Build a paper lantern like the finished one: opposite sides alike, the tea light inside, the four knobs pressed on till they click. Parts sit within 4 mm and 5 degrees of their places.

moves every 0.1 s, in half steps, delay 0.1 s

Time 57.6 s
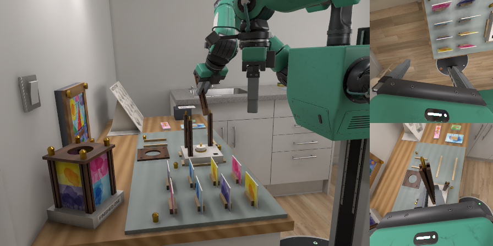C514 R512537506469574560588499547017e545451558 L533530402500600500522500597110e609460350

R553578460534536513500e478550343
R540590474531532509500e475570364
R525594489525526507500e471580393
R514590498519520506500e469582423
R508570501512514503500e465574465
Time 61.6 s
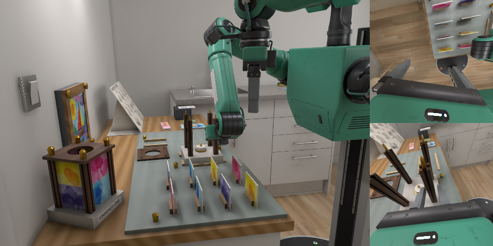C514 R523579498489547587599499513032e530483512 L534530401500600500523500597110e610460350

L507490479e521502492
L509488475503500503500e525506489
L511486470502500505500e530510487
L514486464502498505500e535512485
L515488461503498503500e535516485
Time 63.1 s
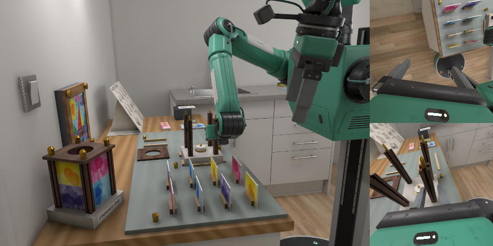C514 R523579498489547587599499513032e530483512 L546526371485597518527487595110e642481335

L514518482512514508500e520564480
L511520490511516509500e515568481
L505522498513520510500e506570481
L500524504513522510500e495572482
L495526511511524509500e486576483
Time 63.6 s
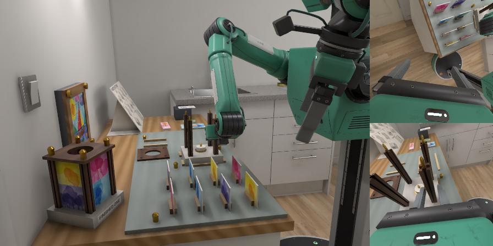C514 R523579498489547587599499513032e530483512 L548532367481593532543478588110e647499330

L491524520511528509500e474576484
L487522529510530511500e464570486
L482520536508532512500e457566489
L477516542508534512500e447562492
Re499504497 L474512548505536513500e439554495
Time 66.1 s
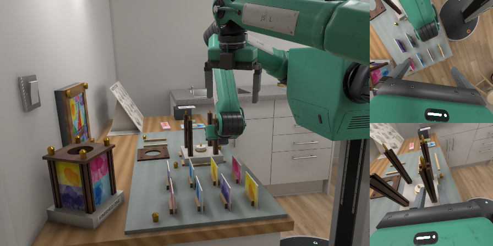C514 R523579498489547587599499513032e530483512 L525529424502599516587506451110e578500343

L501486513485514504500e487464520
L500488511488512503500e490468517
L501490507489510504500e493474515
L501490507492508503500e494478513
L502492505493506501500e495482511
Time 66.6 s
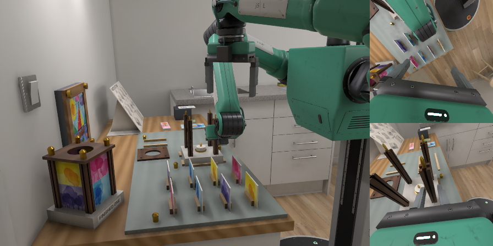C514 R523579498489547587599499513032e530483512 L525526426500600504580502441110e576490348

L502494505495504502500e496486509
hold
L501496503497500501500
hold
L501498503500500500500
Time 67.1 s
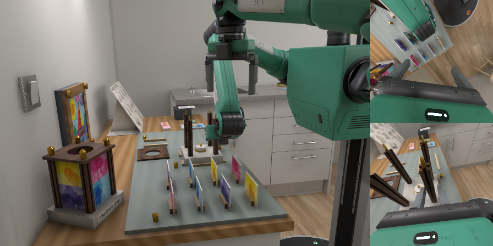C514 R523579498489547587599499513032e530483512 L525525426499600500579501439110e575487350

L503498503
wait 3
L502498505
hold
L502498505
hold
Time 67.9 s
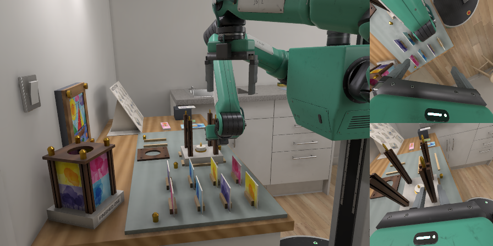C514 R523579498489547587599499513032e530483512 L525525427499600500579501439110e575487350

hold
R504490486
R505478474498498499500
R503452479494490499500
R501424492487482499500
R503404503484478497500
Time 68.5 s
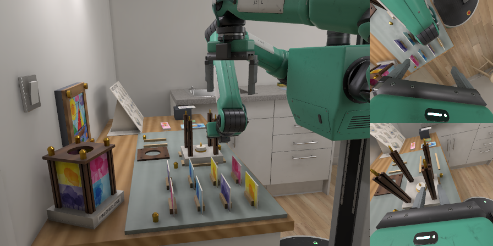C514 R523574494486549586599499516032e532480512 L524525427500600501579501439110e575487350

R503396512480474495500e530410575
R509396524477474492500e533412598
R516400533474476490500e532422619
R525410546473478488500
R534422561469480486500
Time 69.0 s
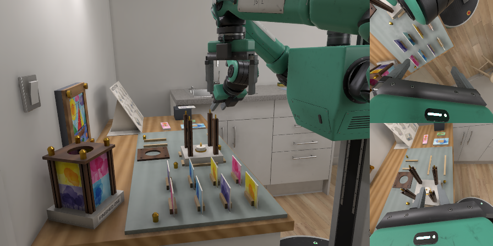C514 R525547498471566569592500538032e540456536 L525525427500600501579501439110e575487350

R544438574468486483500 L501498503
R548450585469488482500
R545458590471488482500e545518678
R539462594471484481500e555538680
R527460597474478480500e561562678
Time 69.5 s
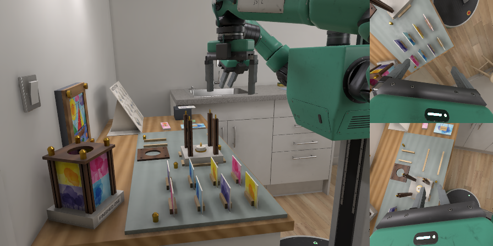C514 R535532515473585545586500552032e551452582 L524525427499600501579501439110e575487350

R511458597478472481500e563584668
R494458598481466483500e564596645
R479458596485460485500e561600619
R465456592489454484500e550592590
R453456586492448488500e538578563
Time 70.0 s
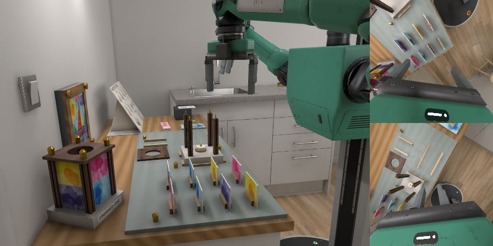C514 R537520544480597516566501575032e569474625 L524525427499600500579501439110e575487350

R441460579497446492500e525560542
R434466574499446493500e513544525
R435478567501444494500e504534515
R438496560501444492500e500528511
R447522551500446489500e495528506
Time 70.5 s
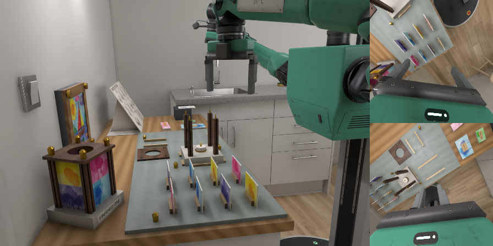C514 R522510565484599502521502598032e576490637 L524525427499600500579501439110e575487350

R457548542501448487500e493528506
R473572532502452486500
R485584519505460485500
R496570509503474488500
R501546503503486493500
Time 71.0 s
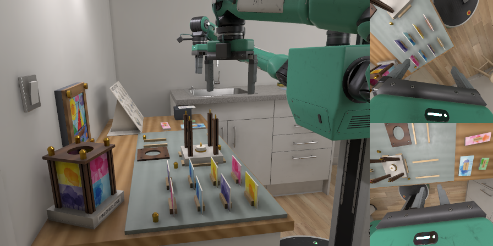C514 R511525575497600498476501597032e575499639 L524525427499600500579501439110e575487350

R503520499
R503504497500498500500
hold
hold
hold
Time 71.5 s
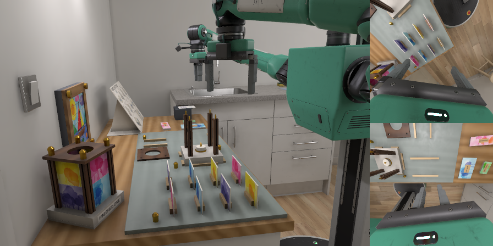C514 R511531576500600499469501595032e575501639 L524525427500600500579501439110e575487350

hold
R502498496
R502496495
hold
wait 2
L494516508500492500500
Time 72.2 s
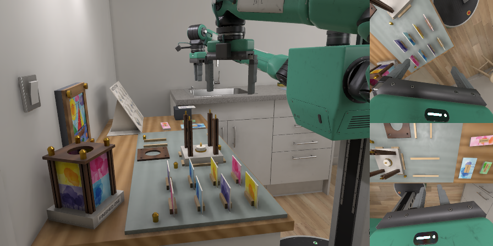C514 R511531575500600499469501595032e575500639 L524525427500600500579501439110e575487350

L484538517500484500460
L471562526500474500460
L463578534500466500460e459514528
L460586537500464500460
L461586539500464500462
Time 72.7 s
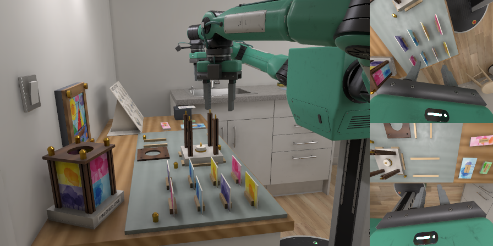C514 R511531575500600499469501595032e575500639 L517540434500600500590500457045e568489354

L461588539501462503500
L461588537501462503500e452530540
L461586537500464500500e453528542
L460586537500464500500e454530543
L463584534501466503500
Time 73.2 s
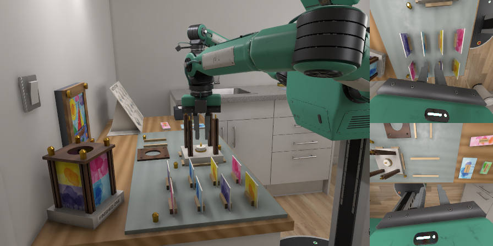C514 R511531575500600499469501595032e575500639 L506564445500600500600500491017e555497364

L469574530501470503500
L478554521500478500500
L486534511500486500500
L496516505
hold
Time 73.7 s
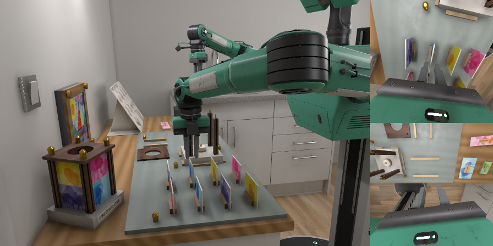C514 R511531575500600499469501595032e575501639 L499580451500600500599500512017e547505373

hold
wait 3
L502498496
L502498495
hold
hold
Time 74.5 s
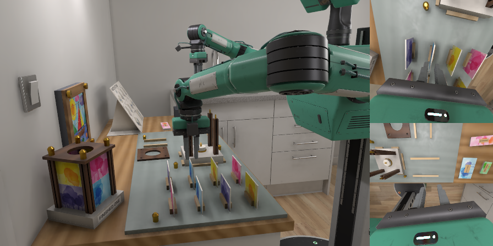C514 R511531575500600499469501595032e575501639 L499580451500600500599500512017e547505373

hold
L501518498
L501538498
L503542499e493518506
L503532499
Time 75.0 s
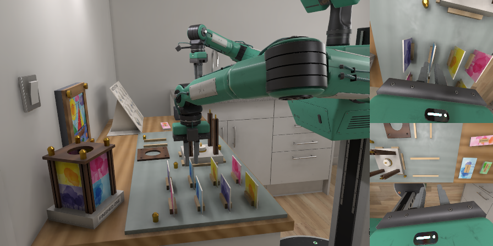C514 R511531575500600499469501595032e575501639 L498585451500600500599500512017e546508373

L503518499
hold
hold
L501498498502498501483
hold
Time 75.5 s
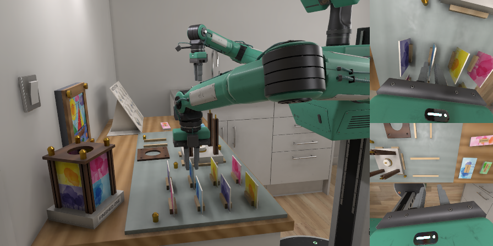C514 R511531575500600499469501595032e575500639 L498589451500600500599500512017e546509374

L503498499500500500500
hold
hold
hold
L503476499
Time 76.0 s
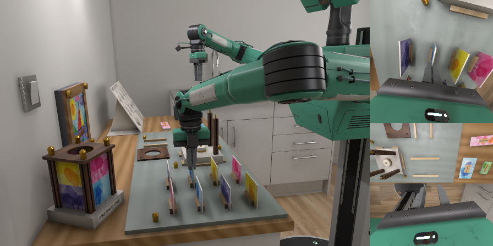C514 R511531575500600499469501595032e575500639 L498589451500600500599500513002e546510373

L503452499
L503424499
L502406501502500501500e512452497
L502396510504500502500
L503394519
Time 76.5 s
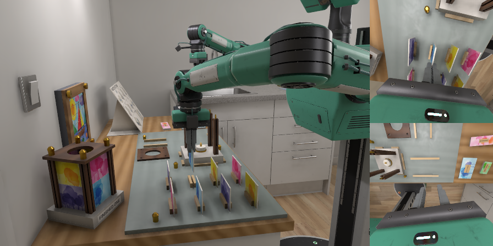C514 R511531575500600499469501595032e575500639 L498574451499600501599500513002e548502372

L501400531503500499500
L499406546504500500500e493456536
L499416561
L500426574504500502500
L500442588
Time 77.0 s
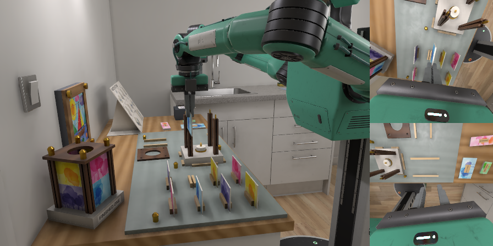C514 R511531575500600499469501595032e575500639 L498546464499600504599500512002e547490380

L500454594504500502500e474478578
L500464598504500502500e476480583
L499470600504500500500e477488586
L498476598504500500500e480494585
L500480588504500502500e485496579
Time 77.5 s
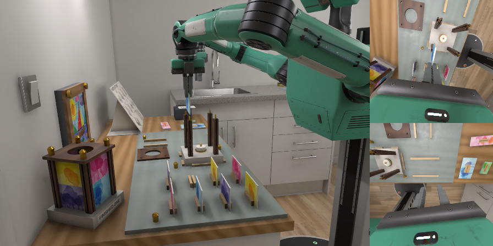C514 R511531575500600499469501595032e575500639 L497536490499600507599500513002e541484401

L502494564504500502500e489502559
L502506540504500502500
L502518516
L501524503
L502518496
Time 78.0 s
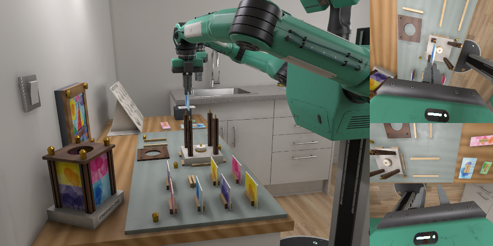C514 R511531575500600499469501595032e574500639 L497537503498600509599500513002e538484414

L503506497
hold
hold
L503514499500500500505
L502528501
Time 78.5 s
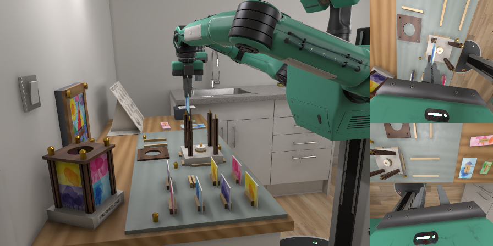C514 R511531575500600499469501595032e574501639 L497539503498600509599500513002e538486413

L500530500
L501522498
L503514497
L504510495e498504499
L503510497498502499500e499498506
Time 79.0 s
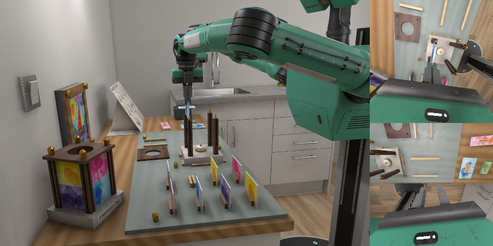C514 R511531575500600499469501595032e574501639 L497546504499600509599500513002e536489413

L502514501496502500500e496502518
L500524504491500500500
L502538505487498499500
L503558503
L502576501496500500500
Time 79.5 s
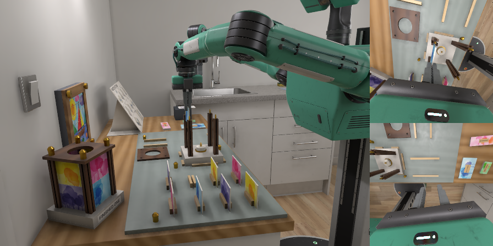C514 R511531575500600499469501595032e575500639 L497553505500600502599500512002e535490418

L503586499e487544510
L503586499e489540510
L503578499e490540507
L503564499e491540505
L502544496e494528504
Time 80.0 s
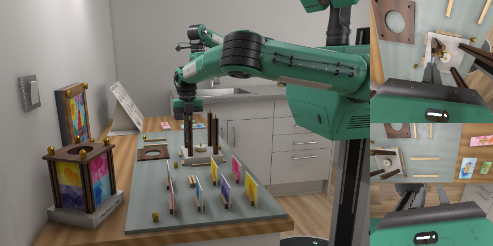C514 R511531575500600499469501595032e574500639 L497576505500600501599500512002e532501420

L502524496
L503510499
hold
hold
hold
L503498499500500500515
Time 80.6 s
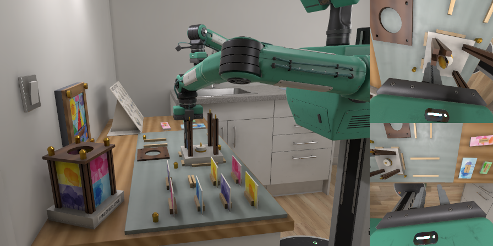C514 R511531575500600499469501595032e575500639 L497581505499600501599501512002e532505420

hold
hold
hold
L502486496
L501464498
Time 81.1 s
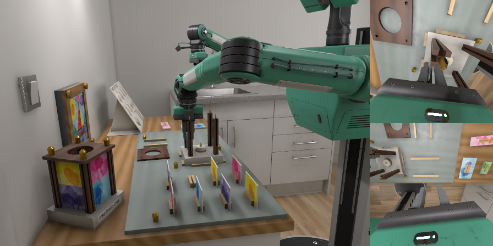C514 R511531575500600499469501595032e575500639 L497581505499600501599501512017e532505420

L502434496
L502408495e511456496
L498396484e514448489
L492398468e516450479
L486424443
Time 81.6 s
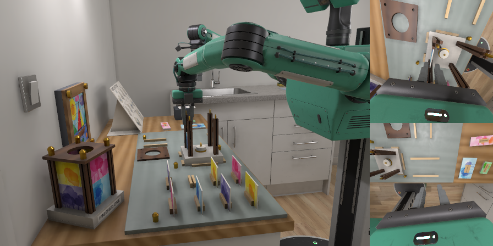C514 R511531575500600499469501595032e574500639 L496563503499600501599501512017e534495418

L478462416
L473502403
L474530401e508520433
L474548405e507526440
L476556411e507532444
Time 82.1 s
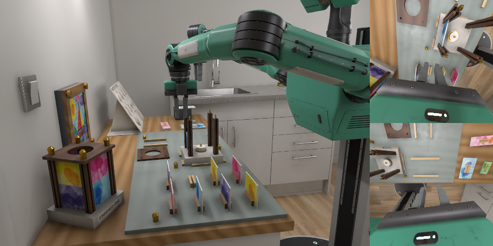C514 R511531575500600499469501595032e574500639 L490556482499600501599501512017e537493401

L476560412e508536447
L476560411
L477558413
L479558420498500499500
L483548435
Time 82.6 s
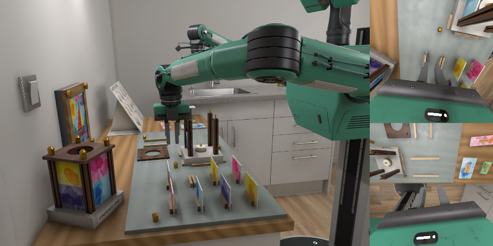C514 R511531575500600499469501595032e575500639 L483572459500600501599500512017e541502385

L490534458e506518483
L497518477e500508496
L500504491e501504498
Le499502502
hold
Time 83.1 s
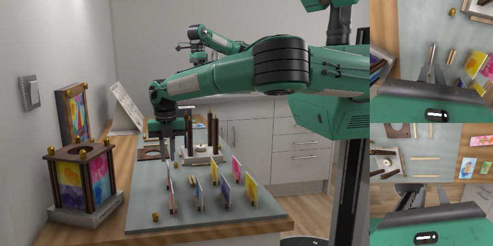C514 R511531575500600499469501595032e575500639 L480580448500600500599500512017e542506381

L503498499
L503510499
L503528497
L503538497
L502536496
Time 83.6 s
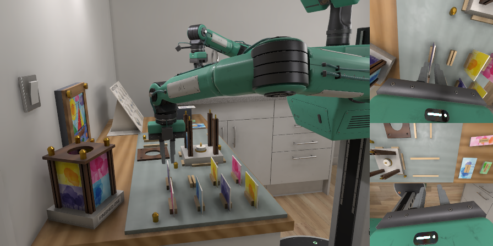C514 R511531575500600499469501595032e575500639 L480583448500600500599500512017e542508381

L501524498
L503508499
hold
hold
L503498499500500500483
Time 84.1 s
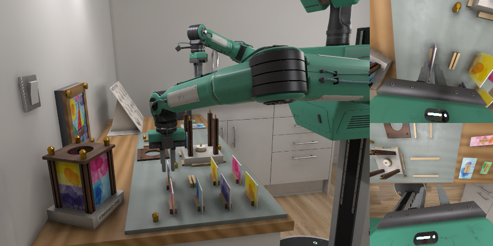C514 R511531575500600499469501595032e575500639 L480589448500600500599500512017e541511381

hold
hold
hold
hold
hold
L503480499
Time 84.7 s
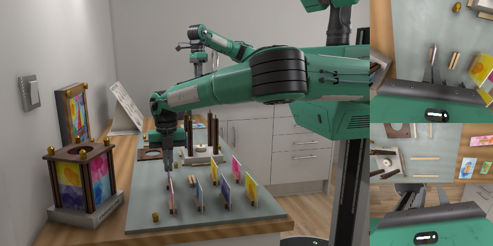C514 R511531575500600499469501595032e575500639 L480589448500600500599500512002e541511381

L503458499502496501500e501478503
L508434506502480501500e506462501
L515420515502464501500e505460504
L527418534502454501500e504456511
L539424550504448502500e501456518
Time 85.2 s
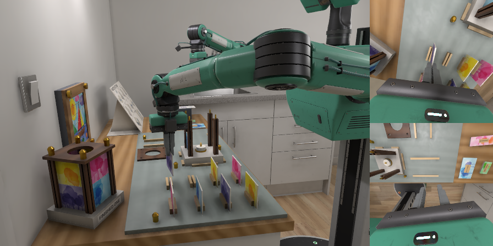C514 R511531575500600499469501595032e575501639 L482574451499600501595501531002e543504381

L547430562504444502500e501454522
L548432565504444500500e500452529
L549434566504444502500e501452533
L549436566504442502500e503450537
L551438567504442502500e503448543
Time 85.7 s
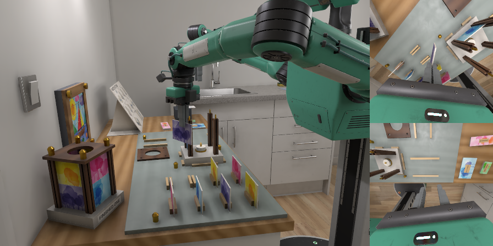C514 R511531575500600499469501595032e575500639 L494556468496600503567501574002e544490386

L551438567502444501500e506446546
L551440567501444503500
L551442567501444503500
L548446563503444503500
L544452559503446503500e515450555
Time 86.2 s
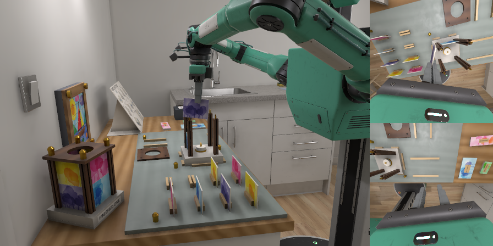C514 R511531575500600499469501595032e575500639 L507540487493600501521500598002e546475399

L535468544501456503500
L525488528500468500500
L512512512500480500500
L504526502502490501500
L502520496502496501500
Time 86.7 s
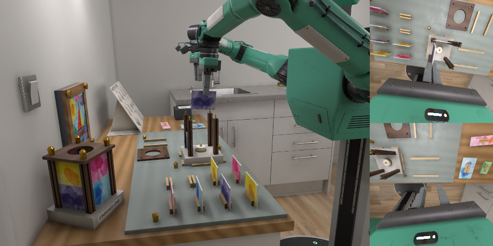C514 R511531575500600499469501595032e574500639 L514537496491600499489500599002e549466409

hold
hold
hold
L503512499500500500505
L501528498497500501500
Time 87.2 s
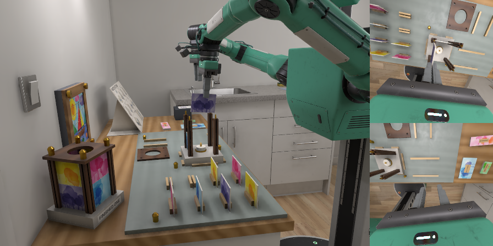C514 R511531575500600499469501595032e574500639 L514539496491600500488499599002e548467409

L501530498
L503522499e495506506
L504514500
L505508498
L503510497502500496500
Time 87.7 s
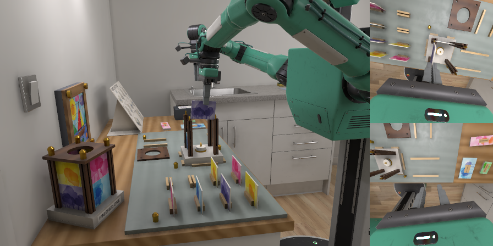C514 R511531575500600499469501595032e574500639 L514545496491600498488500599002e547469410

L501516498502500495500
L496526498502500490500
L495538498501500487500
L497558497
L499576497502500496500e478538510
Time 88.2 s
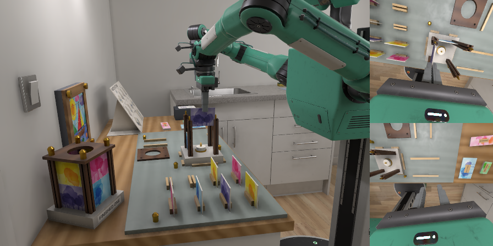C514 R511531575500600499469501595032e574500639 L512553496499600500488500599002e543475410

L501586498e479538513
L503586499500500500500
L503578497
L503564497
L503544499
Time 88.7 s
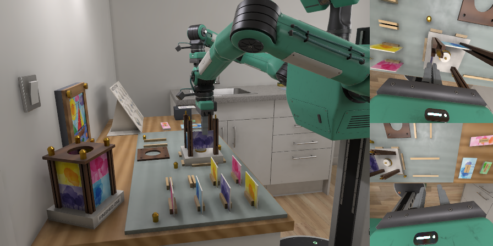C514 R511531575500600499469501595032e575500639 L512576496500600500488500599002e538485413

L503524499
L501508498
hold
hold
hold
L503498499500500500515
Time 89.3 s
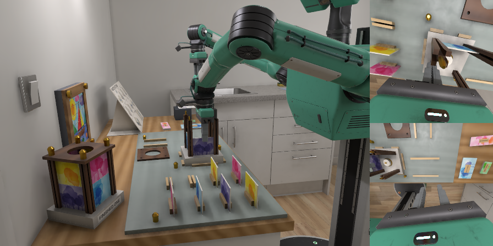C514 R511531575500600499469501595032e575500639 L512581496500600500488500599002e536489413

hold
hold
hold
hold
L503482499500502500500e504490502
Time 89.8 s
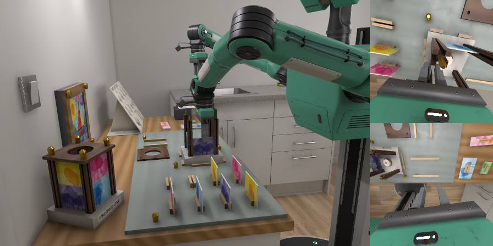C514 R511531575500600499469501595032e574500639 L512581496500600500488500599017e536489413

L502464496500504500500e508480497
L503460488500512500500
L506468476500520500500
L507482450500534500500
L509494425500546500500
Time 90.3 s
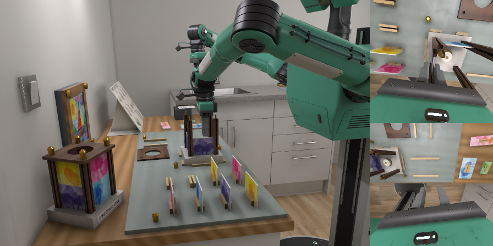C514 R511531575500600499469501595032e574500639 L512574495500600500495500600017e538485410

L512500409500552500500e520506415
L515504404500554500500e526508413
L515504404500554500500e528514412
L514506405500554500500e532518414
L515508404500554500500e538516416
